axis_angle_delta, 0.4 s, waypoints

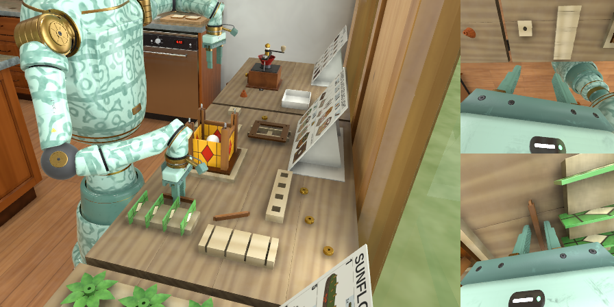R 386 -218 812, -1 0 -100, -3 -100 0, 28. L 305 400 1041, 2 1 -100, -24 -97 -1, 64. Base. Camera 736 -993 1468, -21 83 -51, 97 26 3

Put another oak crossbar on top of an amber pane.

right position: 0.0 0.0 0.0; gripper: 0.0
left position: 0.0 0.0 0.0
base: 0.0 0.0 0.0
